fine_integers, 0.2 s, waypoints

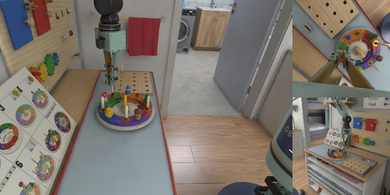R 767 -392 134, 0 0 -100, -64 77 0, 10. Base. Camera 669 435 557, -7 -85 -52, -100 5 6
76724,-39177,13407,10667,-29494,37,1033,0,0,0

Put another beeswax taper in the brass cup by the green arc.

76646,-39268,13121,10671,-29518,52,587,-60,8,2
